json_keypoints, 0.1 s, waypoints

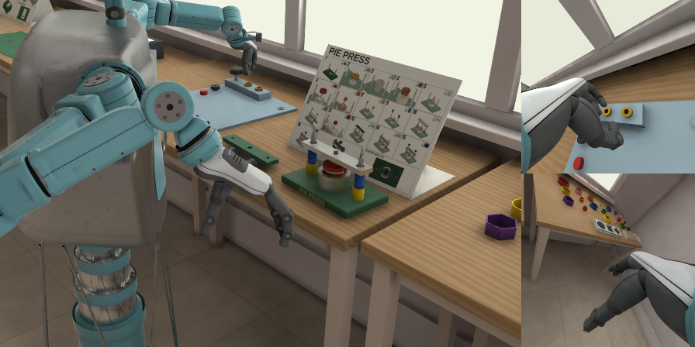R 270 -479 222, 0 0 -100, 96 -29 0, 96, tips 15 -12 123, 21 106 124, 4 106 125. L 444 694 94, 9 -4 -99, -40 -92 0, 22, tips 17 -21 106, 17 -73 107, 6 -44 74. Base. Camera 165 -1267 710, 14 89 -44, 99 -15 1
{"right": {"points": [270.6, -479.1, 342.4, 214.9, -462.1, 222.5, 325.8, -496.1, 222.2], "thumb": [15.0, -12.0, 123.1], "index": [21.2, 105.6, 124.3], "middle": [4.0, 106.3, 125.3]}, "left": {"points": [433.3, 699.2, 213.0, 436.1, 675.0, 93.6, 452.9, 713.8, 93.6], "thumb": [17.1, -21.0, 106.5], "index": [16.6, -72.9, 107.2], "middle": [5.8, -43.8, 74.4]}, "base": [0.0, 0.0, 0.000]}

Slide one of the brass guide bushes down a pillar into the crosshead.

{"right": {"points": [271.0, -479.5, 342.5, 215.5, -462.7, 222.5, 326.7, -495.7, 222.5]}, "left": {"points": [428.9, 755.2, 186.2, 433.2, 731.1, 66.7, 448.5, 771.1, 66.9], "thumb": [17.1, -20.9, 106.5], "index": [16.4, -71.9, 107.3], "middle": [5.8, -43.8, 74.6]}, "base": [0.0, 0.4, 0.000]}
